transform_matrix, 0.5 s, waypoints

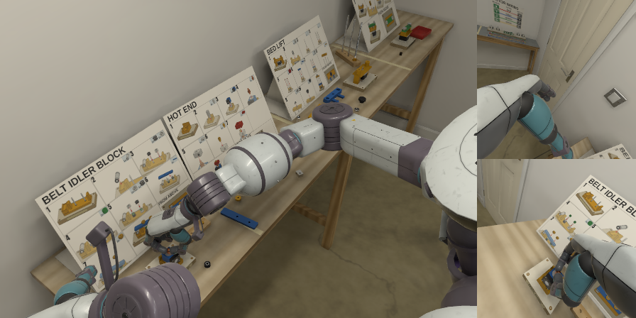R 758 -36 64, -1 1 -100, 98 22 -1, 0, tips 24 44 133, 27 70 135, 9 56 78. L 697 343 425, 66 -44 -61, -42 -89 19, 119, tips 21 14 152, 30 -130 154, 6 -130 154. Base. Camera 294 543 1017, 31 -69 -65, -91 -41 0
right matrix: -0.216 0.976 -0.010 0.758 0.976 0.216 0.012 -0.036 0.014 -0.007 -1.000 0.064; gripper: 0.000; thumb: 0.024 0.044 0.133; index: 0.027 0.070 0.135; middle: 0.009 0.056 0.078
left matrix: 0.630 -0.416 0.656 0.697 -0.131 -0.889 -0.439 0.343 0.766 0.191 -0.614 0.425; gripper: 0.119; thumb: 0.021 0.014 0.152; index: 0.030 -0.130 0.154; middle: 0.006 -0.130 0.154
base: 0.000 0.000 0.000

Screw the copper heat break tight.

right matrix: 0.661 0.750 -0.002 0.755 0.750 -0.661 0.000 -0.036 -0.002 -0.002 -1.000 0.065; gripper: 0.001; thumb: 0.024 0.043 0.133; index: 0.027 0.071 0.135; middle: 0.009 0.055 0.079
left matrix: 0.630 -0.417 0.656 0.697 -0.130 -0.889 -0.439 0.343 0.766 0.191 -0.614 0.424
